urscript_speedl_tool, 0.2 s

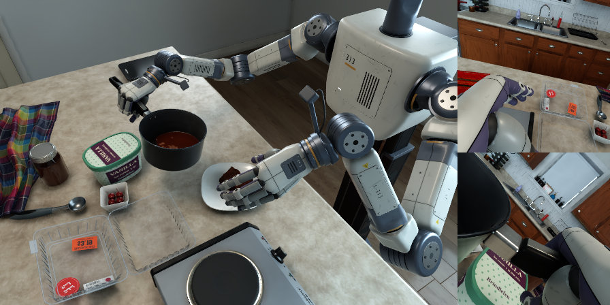R -315 641 816, -43 85 -32, -50 -51 -70, 0, tips 11 22 123, 19 35 72, 6 37 67, -9 34 62, -17 25 91. L 23 506 464, -65 65 39, 59 10 80, 96, tips 15 12 123, 21 -106 124, 4 -106 125, -13 -107 122, -28 -104 102. Base. Camera 815, 0 69 72, 100 0 0

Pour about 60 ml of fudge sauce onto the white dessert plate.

speedl(in_tool([0.196, 0.133, 0.041, -0.12, 0.02, -0.20]), a=5) # right
rq_move(252) # right
set_thumb([0.000, 0.000, 0.000]) # right
set_index([0.000, 0.000, 0.000]) # right
set_middle([0.000, 0.000, 0.000]) # right
set_ring([0.000, 0.000, 0.000]) # right
set_little([0.000, 0.000, 0.000]) # right
speedl(in_tool([0.000, 0.000, 0.000, 0.00, 0.00, 0.00]), a=5) # left
rq_move(0) # left
set_thumb([0.000, 0.000, 0.000]) # left
set_index([0.000, 0.000, 0.000]) # left
set_middle([0.000, 0.000, 0.000]) # left
set_ring([0.000, 0.000, 0.000]) # left
set_little([0.000, 0.000, 0.000]) # left
set_base([0.000, 0.000, 0.00])
